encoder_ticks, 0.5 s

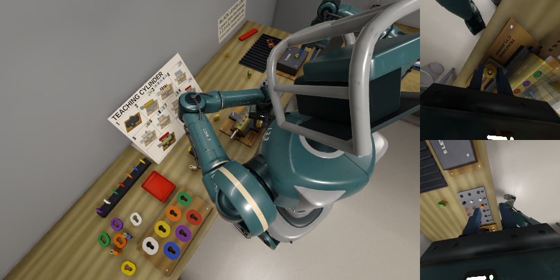R joints 128 88 -113 112 -83 103 95, 351 -435 220, 1 1 -100, -94 -33 -1, 40. L joints 91 -10 -105 98 -92 75 59, 281 -126 53, 0 0 -100, 75 66 0, 27. Torso joints 388. Base. Camera -1 299 823, 41 -23 -88, -59 -81 -7
3506,3054,765,3326,1103,3222,3133,40,3079,1932,849,3161,1005,2896,2724,27,388,0,0,2048

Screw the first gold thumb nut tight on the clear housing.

3506,3054,765,3326,1103,3222,3133,40,3082,1933,847,3162,1009,2892,2043,0,388,0,0,2048
